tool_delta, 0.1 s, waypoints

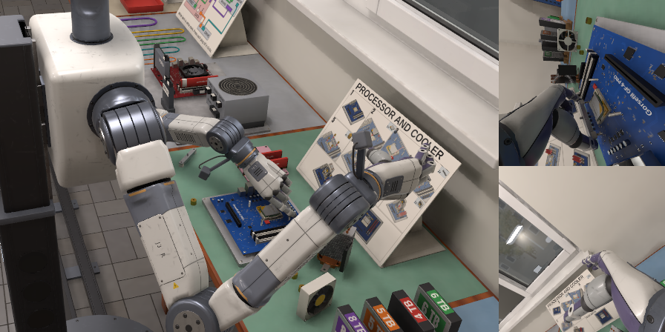R 309 598 973, 8 10 99, 100 1 -8, 96, tips 15 -12 123, 21 106 124, 4 106 125, -13 107 122, -28 104 102. L 165 958 1265, 63 73 26, -40 2 92, 58, tips 15 3 125, 15 -95 126, 6 -45 63, -10 -43 56, -22 -42 50. Camera 1008, 5 56 83, 100 -8 0

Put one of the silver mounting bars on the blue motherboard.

R500500500 L500500499500500499485t500492502i500509501m500501500r500501500l501501501
